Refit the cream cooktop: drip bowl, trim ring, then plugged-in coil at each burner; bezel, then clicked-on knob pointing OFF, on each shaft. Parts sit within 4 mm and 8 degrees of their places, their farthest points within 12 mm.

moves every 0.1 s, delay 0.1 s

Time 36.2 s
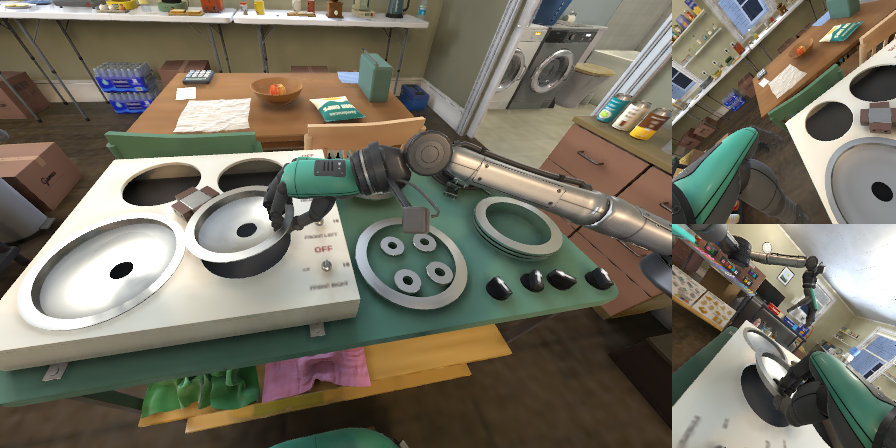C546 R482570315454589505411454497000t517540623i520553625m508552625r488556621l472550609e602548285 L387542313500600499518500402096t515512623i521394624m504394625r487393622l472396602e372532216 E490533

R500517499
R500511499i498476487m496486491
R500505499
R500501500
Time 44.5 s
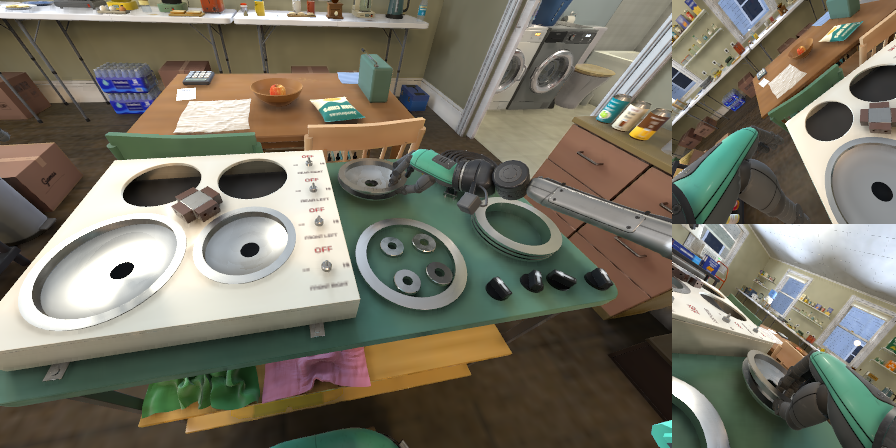C546 R538586365458583537440444557003t515535624i521553625m504554624r487560622l472550609e618546266 L387542313500600499518499402096t515512623i521394624m504394625r487393622l472396602e372532216 E490533

R500499500t501504499
Rr500498499
hold
hold
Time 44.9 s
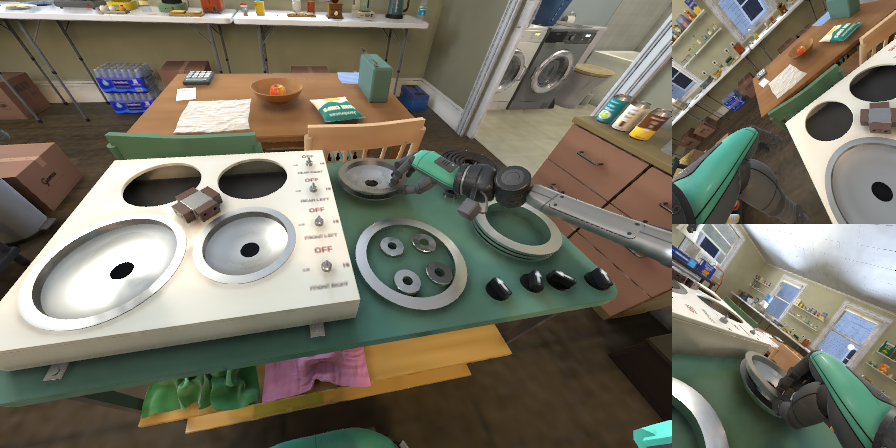C546 R538586365457581540442441556004t515535624i521553626m504554624r487559622l472550609e618548264 L387542313500600499518500402096t515512623i521394624m504394625r487393622l472396602e372532216 E490533

Rr500499500
Ri500496498
Rt501509497i500494497m500498499
Rt502521492i499487494m500495498r501497499
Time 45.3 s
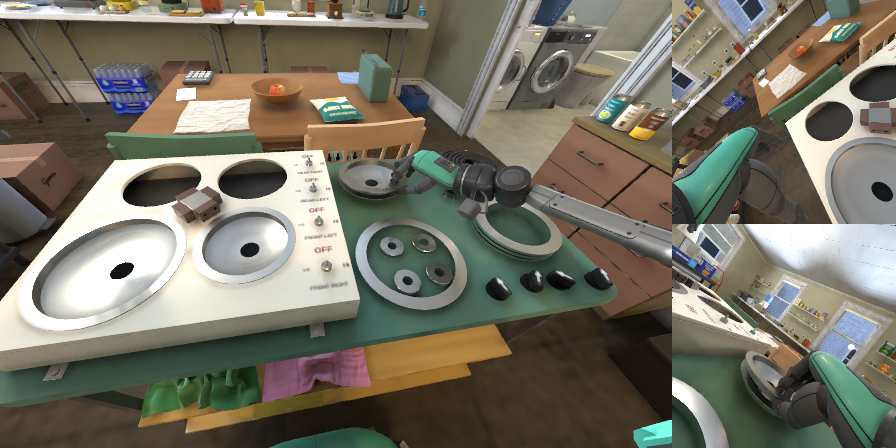C546 R538586365457581539442441556004t515535624i521552625m504554624r487559622l472550609e618548264 L387542313500600499518500402096t515512623i521394624m504394625r487393622l472396602e372532216 E490533

R500499500t504533484i498481490m500492496r501495498
R500497500t504535482i498479489m501491496r501494498
R500494500i498478489
R500491499m501491496
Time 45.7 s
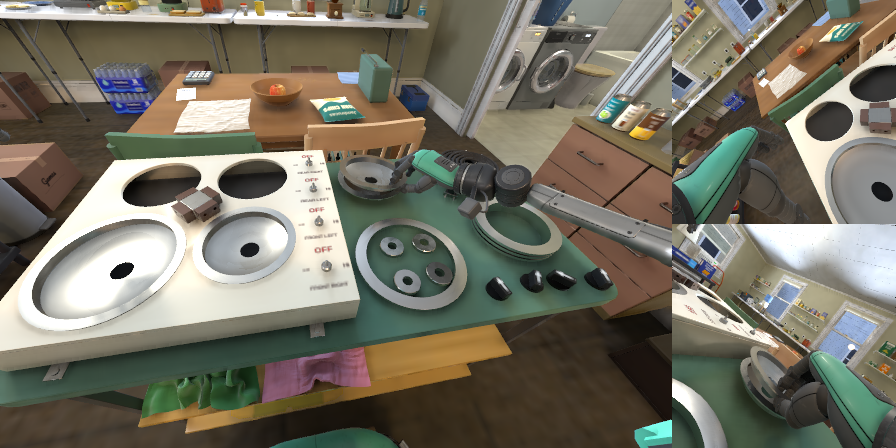C546 R538585365456581539442441556000t516539623i521552625m504552624r488558621l472550609e618548264 L387542313500600499518499402096t515512623i521394624m504394625r487393622l472396602e372532216 E490533

R500488499i498477488r500495498
R500484500
R498481500
R491475499500498500500
